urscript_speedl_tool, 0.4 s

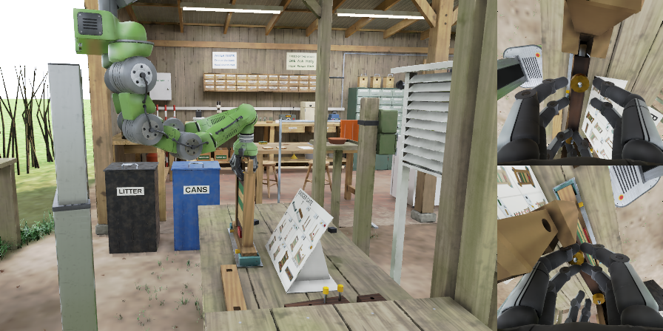R -9 335 1601, -1 100 9, -98 -3 21, 0, tips 18 -7 148, 18 8 147, -18 9 147, -18 -6 146. L -18 338 1713, 0 100 0, 97 0 26, 36, tips 18 26 147, 18 -26 146, -18 -25 147, -18 25 147. Base. Camera 1364, 0 18 98, 100 -1 0

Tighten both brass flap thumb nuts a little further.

speedl(in_tool([0.000, 0.000, 0.000, 0.00, 0.00, 0.00]), a=5) # right
rq_move(255) # right
set_thumb([0.000, 0.000, 0.000]) # right
set_index([0.000, 0.000, 0.000]) # right
set_middle([0.000, 0.000, 0.000]) # right
set_ring([0.000, 0.000, 0.000]) # right
speedl(in_tool([0.001, 0.010, 0.000, -0.01, 0.01, -0.54]), a=5) # left
rq_move(182) # left
set_thumb([0.000, 0.000, 0.000]) # left
set_index([0.000, 0.000, 0.000]) # left
set_middle([0.000, 0.000, 0.000]) # left
set_ring([0.000, 0.000, 0.000]) # left
set_base([0.000, 0.000, 0.000])
